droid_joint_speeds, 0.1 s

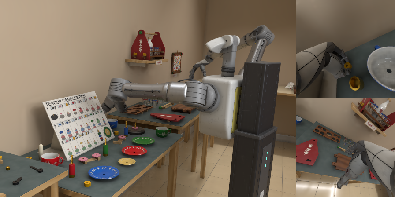R joints 7 145 -31 107 -21 29 155, 502 -487 331, 0 0 -100, 100 0 0, 104, tips 9 -10 133, 25 112 135, 7 113 135, -11 113 131. L joints 83 34 -99 73 55 -65 102, 824 162 18, 1 1 -100, -87 -50 -1, 18, tips 15 -32 134, 26 -67 135, 7 -65 135, -11 -44 63. Torso joints 556. Base. Camera -585 1363 570, 63 -76 -19, -76 -65 5

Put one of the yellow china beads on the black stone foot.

[0.01, 0.00, -0.01, 0.01, 0.00, 0.00, 0.00, 0.00, 0.000, 0.000, 0.000, 0.000, 0.000, 0.000, 0.000, 0.000, 0.000, 0.000, 0.000, 0.000, 0.10, 0.11, 0.07, 0.18, 0.05, -0.08, -0.09, 0.97, 0.000, 0.000, 0.000, -0.001, 0.013, -0.002, 0.000, 0.000, 0.000, 0.000, -0.005, -0.009, 0.000, 0.000, 0.000, 0.00]
